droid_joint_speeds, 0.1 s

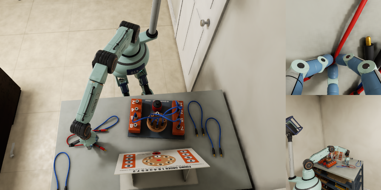R joints 45 58 52 6 64 159, 460 -475 17, 0 0 -100, -90 44 0, 7, tips 0 -9 147, 10 7 148, -11 6 148. Torso joints 272. Base. Camera 906 -359 1213, -44 21 -87, 44 90 0

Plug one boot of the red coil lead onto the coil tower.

[0.00, 0.00, 0.00, 0.00, 0.00, 0.00, 0.98, 0.000, 0.000, 0.000, 0.000, 0.000, 0.000, 0.000, 0.000, 0.000, 0.000, 0.000, 0.000, 0.00]
